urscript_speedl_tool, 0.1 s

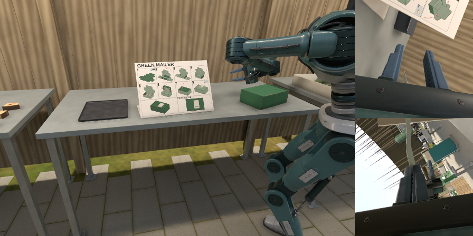R 418 272 1353, -77 6 -63, 25 94 -22, 0. L 309 269 1140, -69 35 64, -25 -94 24, 32. Base. Camera 475, 0 42 91, 100 -1 0

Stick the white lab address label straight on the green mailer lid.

speedl(in_tool([0.000, 0.000, 0.000, 0.00, 0.00, 0.00]), a=5) # right
rq_move(255) # right
speedl(in_tool([0.000, 0.000, 0.000, 0.00, 0.00, 0.00]), a=5) # left
rq_move(181) # left
set_base([-0.256, -0.146, -0.36])
